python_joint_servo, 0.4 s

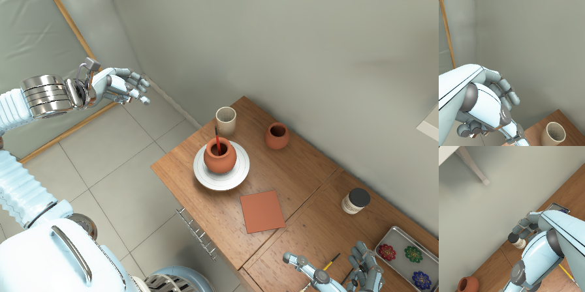R joints 49 88 22 123 93 -90 126, 475 -230 1220, 34 88 -34, 77 -47 -43, 108, tips 16 10 120, 25 170 118, 7 170 118, -12 171 113, -28 167 91. L joints 46 126 9 117 100 -88 127, 450 328 1231, 56 -48 -67, -39 -87 30, 64, tips 16 -43 128, 26 -124 127, 6 -124 127, -9 -63 71, -21 -61 63. Torso joints 287. Camera 315 -188 1720, 29 43 -85, 75 -66 -8
right.servo_j([0.859, 1.535, 0.378, 2.149, 1.615, -1.567, 2.200])
right.gripper.move(0.108)
right.move_thumb(0.016, 0.010, 0.120)
right.move_index(0.025, 0.170, 0.118)
right.move_middle(0.007, 0.170, 0.118)
right.move_ring(-0.012, 0.171, 0.113)
right.move_little(-0.028, 0.167, 0.091)
left.servo_j([0.797, 2.200, 0.158, 2.039, 1.753, -1.537, 2.218])
left.gripper.move(0.064)
left.move_thumb(0.016, -0.043, 0.128)
left.move_index(0.026, -0.124, 0.127)
left.move_middle(0.006, -0.124, 0.127)
left.move_ring(-0.009, -0.063, 0.071)
left.move_little(-0.021, -0.061, 0.063)
torso.move(0.287)

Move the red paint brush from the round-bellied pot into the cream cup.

right.servo_j([0.860, 1.535, 0.377, 2.148, 1.616, -1.567, 2.198])
right.move_thumb(0.016, 0.009, 0.119)
right.move_middle(0.007, 0.169, 0.118)
right.move_ring(-0.011, 0.170, 0.113)
left.servo_j([0.623, 2.090, 0.206, 1.991, 1.768, -1.307, 2.012])
left.gripper.move(0.035)
left.move_thumb(0.016, -0.061, 0.127)
left.move_index(0.026, -0.111, 0.127)
left.move_middle(0.006, -0.112, 0.127)
left.move_ring(-0.010, -0.063, 0.072)
left.move_little(-0.020, -0.061, 0.063)
